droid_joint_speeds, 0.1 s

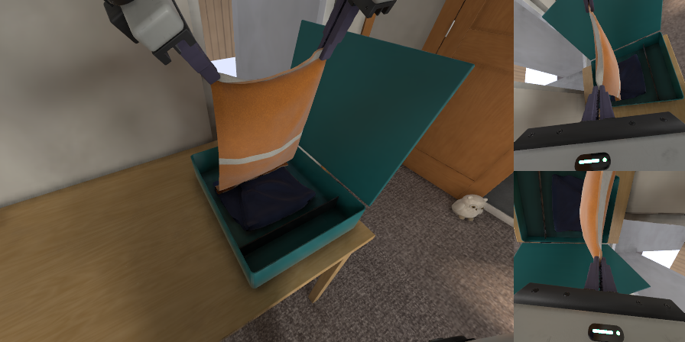R joints 133 36 -117 70 111 -77 -77, 625 -266 1205, 45 5 -89, 85 27 44, 3. L joints 119 26 -88 94 94 -69 -6, 545 -12 1205, 52 -39 -76, -86 -28 -44, 4. Torso joints 368. Base. Head -11 45. Camera 150 -16 1341, 70 -14 -70, -20 -98 0

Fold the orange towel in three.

[0.00, 0.01, 0.00, 0.01, 0.00, 0.00, 0.00, 0.97, 0.00, -0.01, 0.00, 0.00, 0.00, 0.00, 0.01, 0.97, 0.000, 0.000, 0.000, 0.00, 0.00, 0.00]
